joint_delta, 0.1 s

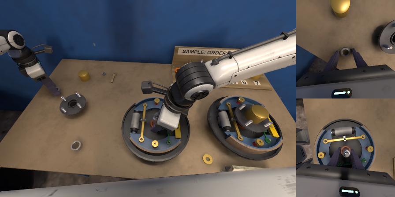R joints 101 33 -113 129 79 -58 31, 341 -51 65, 10 23 -97, 92 -40 0, 39. L joints 86 42 -104 49 99 -75 -48, 584 426 15, 0 0 -100, -81 -59 0, 54. Torso joints 367. Base. Head -4 54. Camera 143 -5 506, 58 -4 -81, -7 -100 0

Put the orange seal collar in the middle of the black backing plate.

R499500499500498500501510 L500500500500500500500460 B500500500
